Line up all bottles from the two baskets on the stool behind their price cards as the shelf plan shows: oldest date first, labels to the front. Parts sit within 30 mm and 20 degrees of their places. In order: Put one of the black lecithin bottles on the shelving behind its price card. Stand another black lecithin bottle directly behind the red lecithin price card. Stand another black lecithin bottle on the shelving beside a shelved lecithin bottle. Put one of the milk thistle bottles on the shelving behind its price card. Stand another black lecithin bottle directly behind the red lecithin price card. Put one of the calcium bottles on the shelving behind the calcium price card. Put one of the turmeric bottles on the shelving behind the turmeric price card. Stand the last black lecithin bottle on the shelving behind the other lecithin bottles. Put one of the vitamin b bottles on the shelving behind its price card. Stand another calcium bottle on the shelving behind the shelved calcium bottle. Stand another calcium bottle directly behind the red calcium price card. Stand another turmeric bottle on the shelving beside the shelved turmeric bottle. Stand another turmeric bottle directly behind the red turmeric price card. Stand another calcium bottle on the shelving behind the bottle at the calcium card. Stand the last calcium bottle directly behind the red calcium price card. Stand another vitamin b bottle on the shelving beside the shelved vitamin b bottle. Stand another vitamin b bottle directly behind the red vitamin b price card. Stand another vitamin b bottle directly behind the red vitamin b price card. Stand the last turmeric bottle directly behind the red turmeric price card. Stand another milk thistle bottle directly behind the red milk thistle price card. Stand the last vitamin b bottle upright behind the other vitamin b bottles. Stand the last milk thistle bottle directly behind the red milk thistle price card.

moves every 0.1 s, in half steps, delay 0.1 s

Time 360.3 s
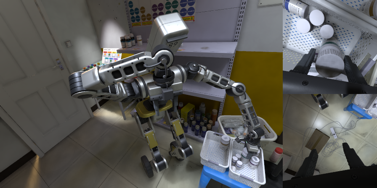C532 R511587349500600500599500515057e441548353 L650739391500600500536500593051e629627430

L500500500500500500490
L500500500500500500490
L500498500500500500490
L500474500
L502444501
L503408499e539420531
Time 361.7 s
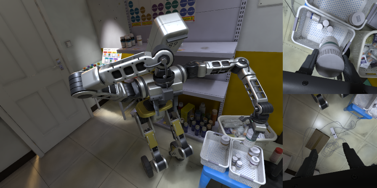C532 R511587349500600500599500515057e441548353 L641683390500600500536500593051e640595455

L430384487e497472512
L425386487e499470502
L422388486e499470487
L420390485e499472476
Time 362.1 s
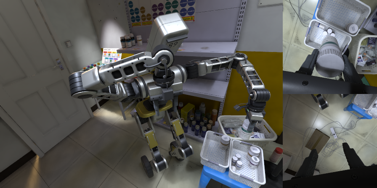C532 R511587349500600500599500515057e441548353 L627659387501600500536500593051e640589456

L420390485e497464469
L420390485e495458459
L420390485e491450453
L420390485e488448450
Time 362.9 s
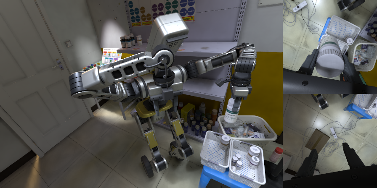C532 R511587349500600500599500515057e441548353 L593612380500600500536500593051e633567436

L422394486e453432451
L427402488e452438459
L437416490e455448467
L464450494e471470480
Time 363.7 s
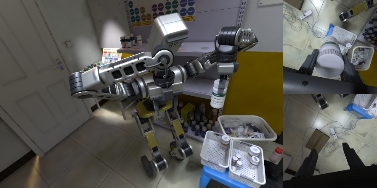C532 R511587349500600500599500515057e441548353 L574586376500600500536500593051e622552425

B500500503
B500500509
B500500516
B500500523
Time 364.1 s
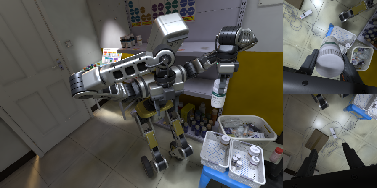C532 R514587349500600500598500518057e443548352 L575586378500600500533500594051e622552428

L502500501 B500500529
B500500536
R502500501 B500500542
B500500548
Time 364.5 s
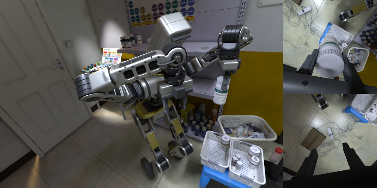C532 R523587350500600500596500528057e453548345 L582587385500600500523500597051e623553440

B500500553
B500500559
B500500564
L502498501 B500500568
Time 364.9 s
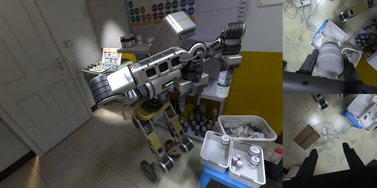C532 R539587354500600500590500544057e471548337 L590587398500600500506500600051e622553460

B500500572
B500500576
B500500579
B500500581
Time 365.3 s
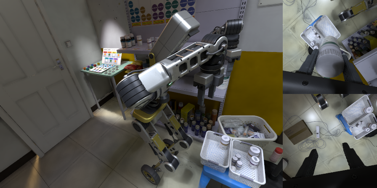C532 R557587363500600500578500563057e495548331 L598586418500600500484500599051e615553484

L498498501 B500500583
B500500585
R501500502 B500500585
B500500585
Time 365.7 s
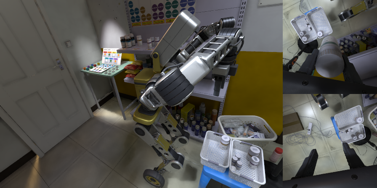C532 R576587377499600500560500580057e523548331 L601586440500600500460500592051e600553509

B500500585
B500500585
B500500583
B500500581
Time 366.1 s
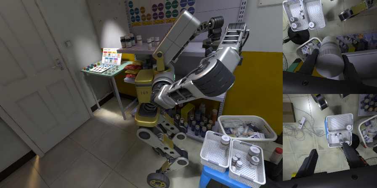C532 R589587396499600500538500593057e550548338 L598586463500600500438500578051e580553530

B500500579
B500500576
B500500572
B500500568
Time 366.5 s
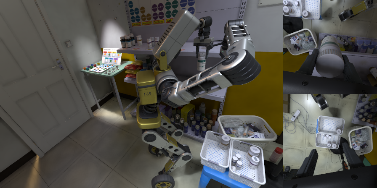C532 R597587415499600500515500599057e572548350 L590586483500600500422500562051e558553544

R500500498 B500500563
B500500558
B500500553
L500500498 B500500548
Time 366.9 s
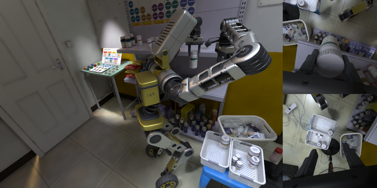C532 R601587431500600500498500600057e588548362 L582586497500600500412500548051e539553551

B500500542
B500500535
B500500529
B500500522
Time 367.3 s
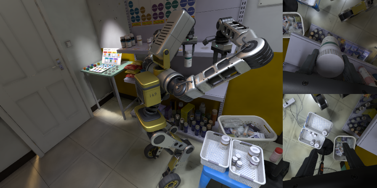C532 R601587441500600500487500599057e596548371 L575586504500600500407500538051e527553553

R499498497 B500500515
L503498499 B500500508
R501500498
hold
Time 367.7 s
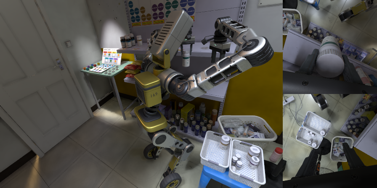C532 R601586444500600500484500599057e598548374 L574586506500600500406500535051e524553553

hold
hold
R506532485500510500488 L500498500500466500500
R515568469500518500500 L500498500500432500500
R521596455500526500500e507544447 L501498498500418500500
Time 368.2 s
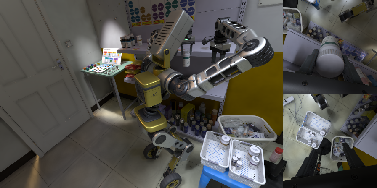C532 R602591442500600500489500599045e599552370 L574586506500600500402500519051e523551553

R523608449500530500500e504548443 L500500500500418500500e482478491
R522614446500532500500e502554442 L500500500500416500500
R525616445500532500500e500558446 L500498500500416500500
R525614445500532500500e497558449 L500498500500418500500
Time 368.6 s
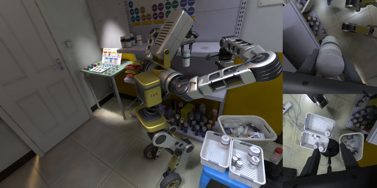C532 R607615431500600500511500599045e600563358 L574587506500600500409500458051e520547551

R524614447500532500500e496558453 L500498500501418498500
R524614447500532500500e493558458 L498500499501418498500
R524614447500530500500e490558461 L500500500500416500500
R524614447499530497500e489568463 L500498500500416500500
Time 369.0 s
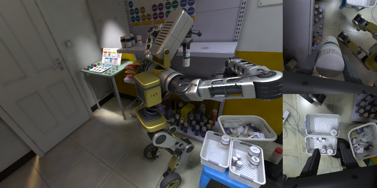C532 R612636421499600500531500595045e599572350 L574586506500600500443500418051e517544549

R525614445499532497500e487572464 L500498500500418500500
R525614445500532500500e483564467 L500498500500418500500
R525614445500532500500e487554479 L500500500500416500500
R525614445498532499500e489548485 L500498500500416500500e496494494
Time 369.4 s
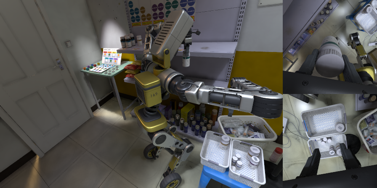C532 R618664408499600500555500584045e596589342 L574586506500600500509500400051e513538544

R524614447499532497500e497538492 L500498500500418500500
R524614447501532498500e497538497 L500500500500418500500e502504501
R524612447501532498500e501536503 L500498500500418500500
R525614445500532500500 L500500500500416500500e502500501
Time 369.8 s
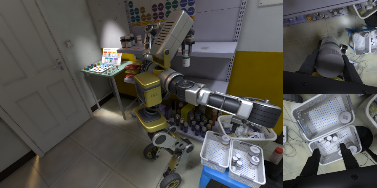C532 R623689397499600500573500568045e595598342 L574586506500600500565500424051e513538544

R526614448500530500500 L500500500500416500500e505506504
R524614447501530498500 L500500500500418500500e501504503
R524610447501532498500 L500498500500418500500e500498500
R522598453501528498500 L500498500500416500500e499496497
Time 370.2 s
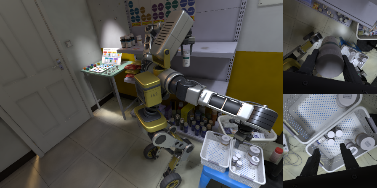C532 R629714385499600500587500549045e600607348 L574586506500600500597500476051e513539544

R519580465501522498500 L500500500500422500500e499498497
R510544480498512499500 L500500500500450500500
R505514493498504499500
R503500499
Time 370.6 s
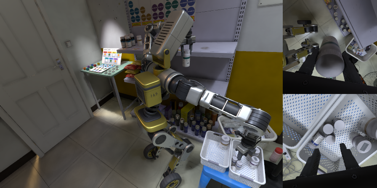C532 R632728379500600500593500537045e601613352 L574587506500600500598500521051e513538544

hold
R500504500
R502532501
R502564501502500501500
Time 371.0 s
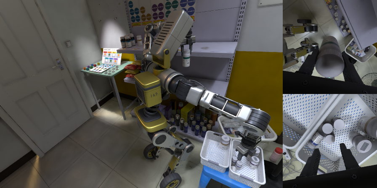C532 R632731379500600500593500537045e602615354 L574586506500600500598500521051e513538544

R500580500
R500580500
R500568500
R500550500
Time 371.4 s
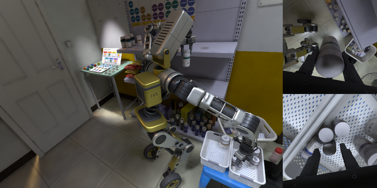C532 R632747379499600501593500537045e600629363 L574586506500600500598500521051e513538544

R500526500
hold
R503500499
hold
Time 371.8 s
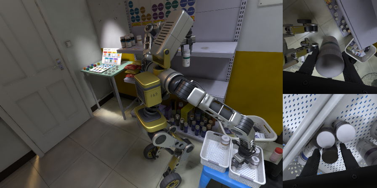C532 R632750379500600501593500537045e599633365 L574586506500600500598500521051e513538544

hold
R500500500500500500460
R500500500500500500460
R500500500500500500468
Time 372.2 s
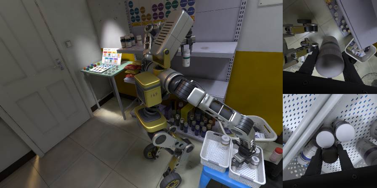C532 R632750379500600501593500537032e599633365 L574586506500600500598500521051e513538544

hold
R500496500
R500472500
R500444500e517442468
R500412500e518416456
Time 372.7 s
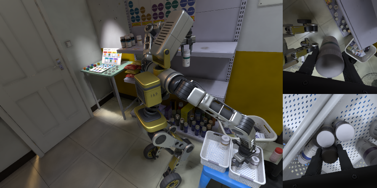C532 R632747379500600500593500537032e601627361 L574586506500600500598500521051e513538544

R497390501e498412436
R497376501e477418426
R496372505
R492372514
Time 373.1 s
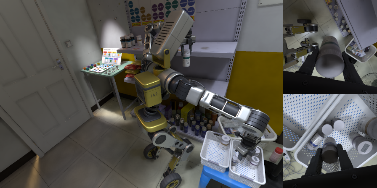C532 R632723379500600501593500537032e598609347 L574586506500600500598500521051e513538544

R488374525
R483376536
R480380544
R478382549
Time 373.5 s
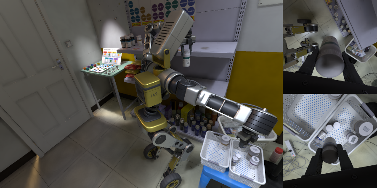C532 R629696385500600501593499537032e591599338 L574587506500600500598500521051e513538544

R476384553
R474388558
R471390560e510478506
R470390561500500500500e518474514 Le500498500
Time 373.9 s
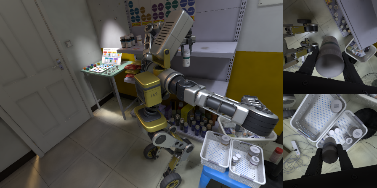C532 R624672397500600501593499537032e589595336 L574586506500600500598500521051e513538544

R472388564e524472521
R470390563
R470390563499500502500
R472390564
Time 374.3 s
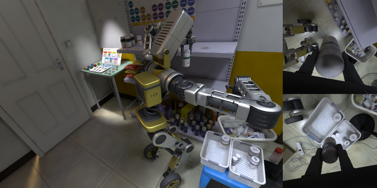C532 R617648410501600501593499537032e595589342 L574587506500600500598500521051e513538544

R472390564e539442553
R470390563e534434555
R470390563e531436562
R472392564e526438567
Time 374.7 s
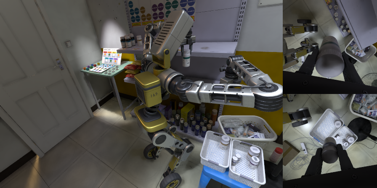C532 R610624423501600500593499537032e602576353 L574586506500600500598500521051e513538544

R472392564e519434569 L500498500
R470390561500500500500e512432572
R470392561e505434571
R475404557e499442566
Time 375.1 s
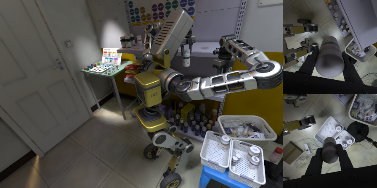C532 R604601436501600500593499537032e605562368 L574586506500600500598500521051e513538544

R479422545e494452556
R488454525
R496484509
hold
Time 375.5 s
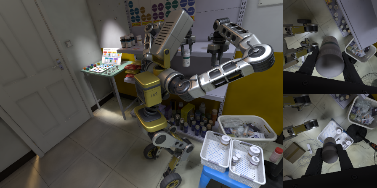C532 R600587444501600500593499537032e604555376 L574586506500600500598500521051e513538544

hold
hold
hold
R500496500 L500496500
R500484500e500484500 L500484500e502488501
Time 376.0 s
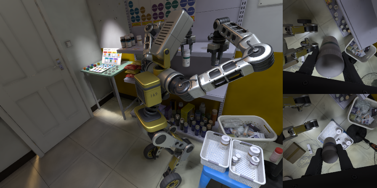C532 R600587444501600500593499537032e604555376 L574586506500600500598500521051e513538544

R500468500e500466500 L500466500e502470501
R500456500e500456500 L500454500e500456500
R500446500e499452502 L498446499e499454497
R500448500e499454502 L500448500e501456498
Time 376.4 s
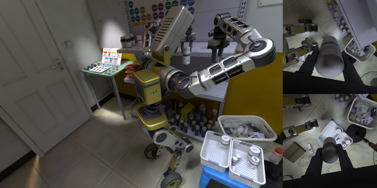C532 R600579444501600500593499537032e604547376 L574579506500600500598500521051e513530544

R498456499e500456500 L500454500e501458498
R498462499e500458500 L500460500e500458500
R500460500e500458500 L500460500e500458500
R501460498e500460500 L500460500e500458500
